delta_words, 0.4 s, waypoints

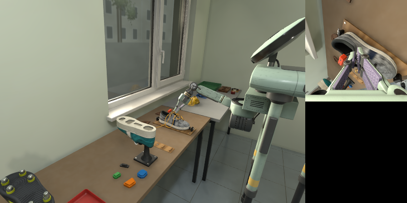R 213 556 1360, -55 82 -15, 84 54 -12, 5. Base. Camera 1439, 1 33 94, 100 -3 0

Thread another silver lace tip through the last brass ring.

R right 24 down 17 away 35 tipaway 3 cw 5 tipright 7 close 5 B500500500
